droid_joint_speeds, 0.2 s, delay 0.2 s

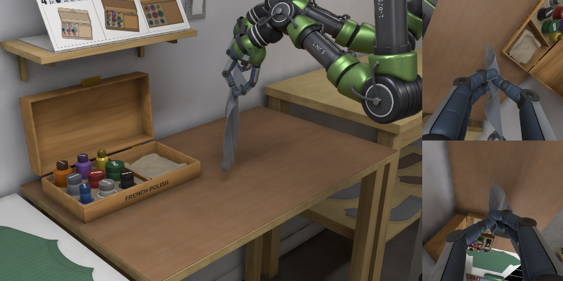R joints -31 19 94 -1 -63 -165, 582 106 1091, 7 22 -97, -94 -32 -14, 0, tips 0 -4 141, 12 3 143, -12 8 145. L joints -4 -20 136 -30 -71 -141, 420 263 1091, 23 8 -97, 79 57 23, 0, tips 0 7 143, 12 0 145, -12 0 145. Torso joints 802. Base. Camera -577 1216 1527, 70 -60 -39, -65 -76 1

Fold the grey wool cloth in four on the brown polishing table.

[0.01, -0.19, 0.02, 0.02, 0.15, 0.03, 1.00, 0.000, 0.000, 0.000, 0.000, 0.000, 0.000, 0.000, 0.000, 0.000, -0.28, -0.28, -0.11, -0.30, 0.13, 0.50, 1.00, 0.000, 0.000, 0.000, 0.000, 0.000, 0.000, 0.000, 0.000, 0.000, 0.000, 0.000, 0.000, 0.00]
